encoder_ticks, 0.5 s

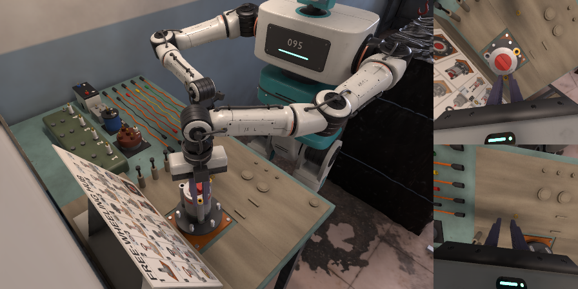R joints 76 38 -88 111 77 -88 79, 407 -135 899, 0 0 -100, 10 100 0, 26. L joints 86 -3 -76 38 76 -95 94, 600 30 978, 0 0 -100, -81 58 0, 16. Torso joints 409. Base. Camera 919 358 1602, -56 -47 -68, -65 76 1
2914,2479,1050,3309,2929,1048,2942,26,3021,2016,1184,2484,2912,965,3121,16,409,0,0,2048

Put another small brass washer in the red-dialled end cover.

2887,2411,1010,3251,2888,1089,2963,26,3021,2017,1184,2484,2912,965,3121,31,408,0,0,2048
